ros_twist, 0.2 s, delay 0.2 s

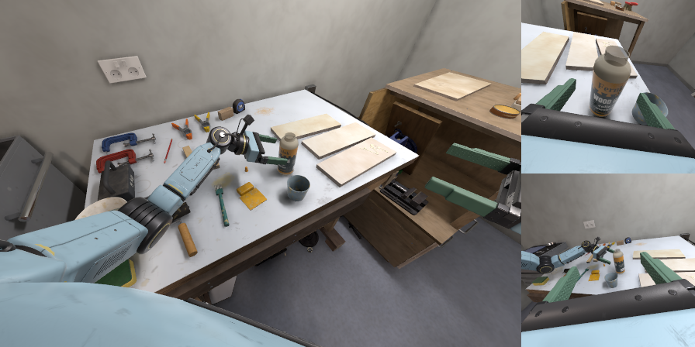R 410 -219 305, 51 86 -7, 86 -51 4, 110. L 608 113 110, 47 -81 -35, -86 -50 0, 110. Camera 98 23 527, 66 20 -72, 29 -96 0

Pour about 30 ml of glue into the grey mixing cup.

right_twist: {linear: {x: 0.000, y: 0.000, z: 0.000}, angular: {x: 0.00, y: 0.00, z: 0.00}}
right_gripper: {position: 0.110}
left_twist: {linear: {x: 0.038, y: -0.063, z: -0.027}, angular: {x: 0.00, y: 0.00, z: 0.00}}
left_gripper: {position: 0.110}
